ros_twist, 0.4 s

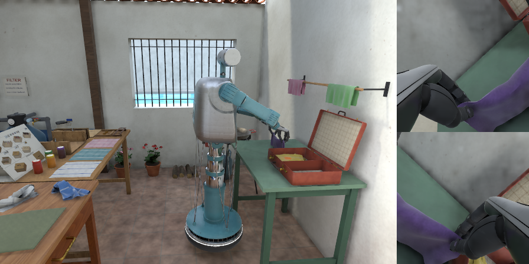R 538 35 124, 17 0 -98, 98 1 17, 2, tips 16 34 125, 21 50 125, 5 52 125. L 537 227 123, 18 0 -98, -98 -1 -18, 1, tips 14 -38 123, 18 -54 125, 3 -54 124. Base. Camera -260 -1624 682, 8 96 -27, 100 -8 0

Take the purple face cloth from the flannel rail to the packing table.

right_twist: {linear: {x: -0.066, y: 0.001, z: -0.070}, angular: {x: 0.00, y: 0.00, z: 0.00}}
right_gripper: {position: 0.000}
right_thumb: {thumb_x: 0.000, thumb_y: 0.000, thumb_z: 0.000}
right_index: {index_x: 0.000, index_y: 0.000, index_z: 0.000}
right_middle: {middle_x: 0.000, middle_y: 0.000, middle_z: 0.000}
left_twist: {linear: {x: -0.069, y: 0.001, z: -0.069}, angular: {x: 0.00, y: 0.00, z: 0.00}}
left_gripper: {position: 0.000}
left_thumb: {thumb_x: 0.000, thumb_y: 0.000, thumb_z: 0.000}
left_index: {index_x: 0.000, index_y: 0.000, index_z: 0.000}
left_middle: {middle_x: 0.000, middle_y: 0.000, middle_z: 0.000}
cmd_vel: {linear: {x: 0.000, y: 0.000}, angular: {z: 0.000}}
